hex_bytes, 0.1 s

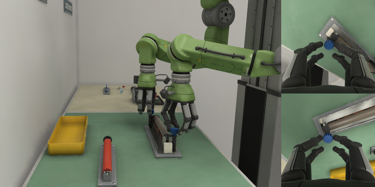R 30 294 1167, 0 100 0, -20 0 -98, 26, tips 19 -21 146, 18 21 147, -18 21 147, -18 -20 147. L 129 295 938, 0 100 0, -70 0 72, 27, tips 19 22 146, 18 -21 147, -18 -20 146, -18 20 146. Base. Camera 377, 0 19 98, 100 -2 0

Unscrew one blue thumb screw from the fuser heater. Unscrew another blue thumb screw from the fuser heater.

8077CB7FB8007F3AAECB38008008008008008008008008008008008008097D1801808800AD1C9F800800800800800800800800800800800800800800800
